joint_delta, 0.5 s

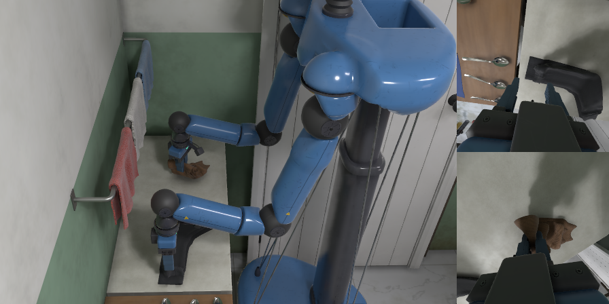R joints -2 5 102 -7 -107 27, 463 -227 840, 0 -12 -99, -45 -88 11, 15. L joints 5 10 105 0 -114 -5, 480 248 884, 0 0 -100, 0 -100 0, 55. Torso joints 698. Base. Camera 364 1187 2014, -4 -79 -62, -100 4 2

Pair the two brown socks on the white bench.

R630417617652564479496 B500500500
